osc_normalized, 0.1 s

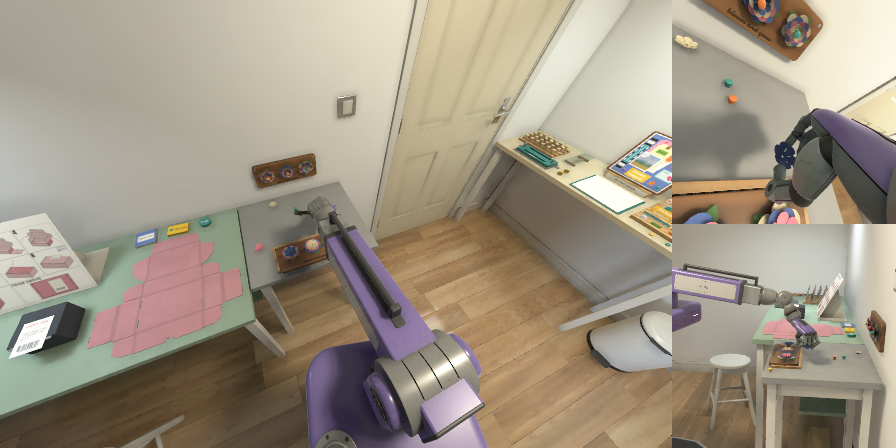R 673 118 63, 0 -1 -100, 96 -28 0, 14, tips 17 24 104, 17 70 106, 7 35 84, -9 31 76, -18 32 69. Base. Camera 32 160 816, 63 -10 -77, -15 -99 0

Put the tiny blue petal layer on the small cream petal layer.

[-0.085, 0.045, 0.000, -0.001, 0.002, -0.115, 0.73, 0.000, 0.000, 0.000, 0.000, 0.000, 0.000, 0.000, 0.000, 0.000, 0.000, 0.000, 0.000, 0.000, 0.000, 0.000, 0.000, 0.000, 0.000]
